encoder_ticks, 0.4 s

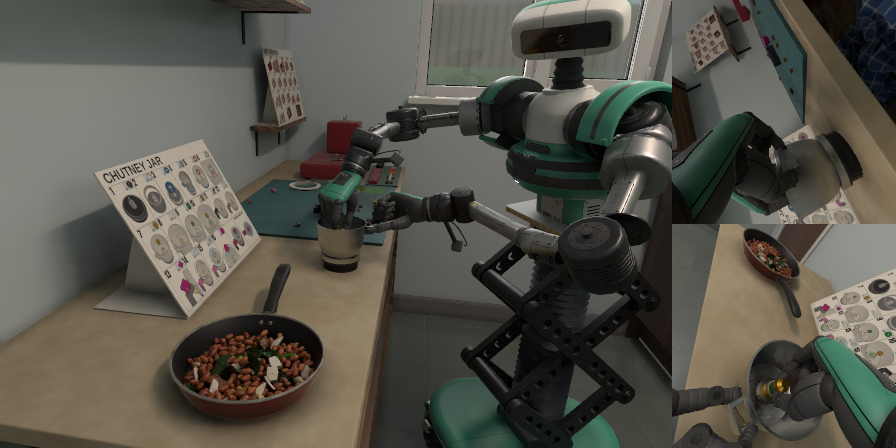R joints 85 41 -84 101 64 -56 27, 550 -50 887, -1 0 -100, 80 60 0, 4, tips 14 34 124, 16 61 125, 7 45 63, -10 42 56, -22 41 51. L joints 57 37 -84 123 -18 -50 -4, 483 -51 893, 95 3 -31, -3 100 1, 12, tips 15 -29 124, 15 -66 125, 6 -45 62, -10 -43 56, -22 -42 51. Torso joints 225. Base. Camera 800 933 1244, -22 -92 -32, -97 22 3
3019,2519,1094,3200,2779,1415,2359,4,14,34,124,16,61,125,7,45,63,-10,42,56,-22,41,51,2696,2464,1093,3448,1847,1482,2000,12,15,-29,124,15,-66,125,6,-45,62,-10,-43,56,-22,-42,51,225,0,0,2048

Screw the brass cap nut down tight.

3007,2399,1087,3214,2514,1073,2986,0,18,51,119,18,46,120,7,45,63,-11,43,56,-22,42,51,2695,2464,1093,3447,1847,1482,2000,0,19,-63,108,22,-30,108,6,-44,63,-10,-43,56,-21,-41,51,226,0,0,2048
